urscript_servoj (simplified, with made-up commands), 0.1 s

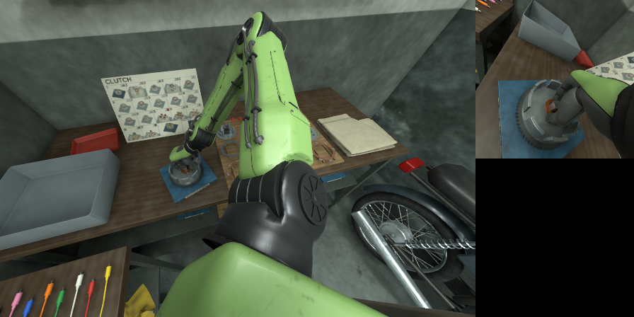R joints -48 117 121 -20 104, 433 -320 56, 1 0 -100, 96 28 1, 19, tips 15 23 125, 15 71 126, 7 43 72, -10 40 64. Torso joints 706. Base. Head -66 52. Camera 80 -69 604, 25 -56 -79, -91 -41 0
servoj([-0.8432, 2.0395, 2.1164, -0.3508, 1.8180])
rq_move(204)
set_thumb([0.015, 0.023, 0.125])
set_index([0.015, 0.071, 0.126])
set_middle([0.007, 0.043, 0.072])
set_ring([-0.010, 0.040, 0.064])
set_torso([0.706])
set_base([0.000, 0.000, 0.0000])
set_head([-1.1527, 0.9089])

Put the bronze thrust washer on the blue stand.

rq_move(199)
set_thumb([0.015, 0.021, 0.125])
set_index([0.015, 0.073, 0.126])
set_middle([0.006, 0.043, 0.072])
set_base([0.000, 0.000, 0.0003])
